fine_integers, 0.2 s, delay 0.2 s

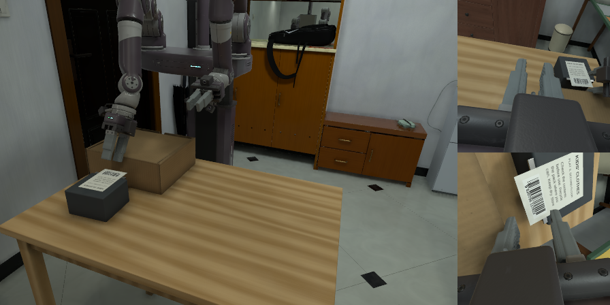R 571 9 115, 50 0 -87, 87 1 50, 42. L 431 211 267, 97 1 -25, 0 -100 -1, 20. Base. Camera 1223 621 510, -86 -32 -41, -37 93 4
57103,859,11538,19146,19434,5091,4186,43137,21125,26672,-24780,-2,-19198,2024,0,0,0

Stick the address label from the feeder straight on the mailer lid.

55453,870,11470,19163,19448,5067,4219,43147,21121,26675,-24780,-2,-19197,2024,0,-3,0
